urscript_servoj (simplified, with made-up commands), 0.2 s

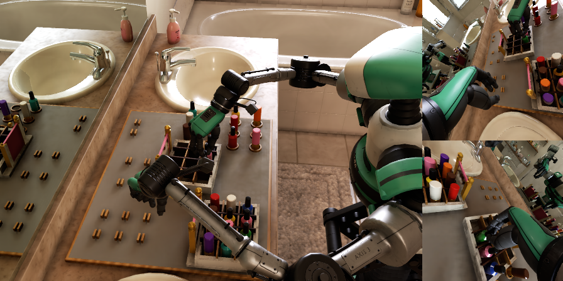R joints 72 50 -55 111 70 -67 12, 533 -102 113, 4 5 -100, 74 67 7, 5, tips 15 36 124, 24 56 126, 5 55 125, -10 43 56, -22 42 51. L joints 95 47 -64 78 101 -79 -30, 600 197 204, 0 -1 -100, -50 87 -1, 14, tips 15 -32 124, 24 -61 125, 6 -61 126, -10 -40 66, -21 -40 59. Torso joints 211. Base. Camera 391 873 972, 10 -76 -64, -99 -12 -1
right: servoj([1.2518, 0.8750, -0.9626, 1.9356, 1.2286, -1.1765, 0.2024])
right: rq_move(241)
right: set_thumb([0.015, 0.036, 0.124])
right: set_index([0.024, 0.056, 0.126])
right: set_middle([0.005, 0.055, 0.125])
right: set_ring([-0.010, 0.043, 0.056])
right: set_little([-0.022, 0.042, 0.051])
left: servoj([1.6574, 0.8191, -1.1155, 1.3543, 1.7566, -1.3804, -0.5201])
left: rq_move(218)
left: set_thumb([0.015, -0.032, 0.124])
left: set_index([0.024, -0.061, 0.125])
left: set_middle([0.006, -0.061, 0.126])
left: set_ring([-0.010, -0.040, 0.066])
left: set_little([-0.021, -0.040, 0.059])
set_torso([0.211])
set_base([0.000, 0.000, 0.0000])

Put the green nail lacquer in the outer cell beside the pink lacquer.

right: servoj([1.2311, 0.8783, -0.9696, 1.9360, 1.2128, -1.1554, 0.1992])
right: rq_move(255)
right: set_thumb([0.017, 0.052, 0.118])
right: set_index([0.022, 0.047, 0.122])
right: set_middle([0.006, 0.049, 0.121])
right: set_ring([-0.011, 0.043, 0.055])
right: set_little([-0.021, 0.041, 0.052])
left: servoj([1.6577, 0.8192, -1.1155, 1.3551, 1.7564, -1.3804, -0.5196])
left: set_ring([-0.010, -0.040, 0.065])
left: set_little([-0.022, -0.040, 0.058])
set_base([0.000, 0.000, -0.0004])
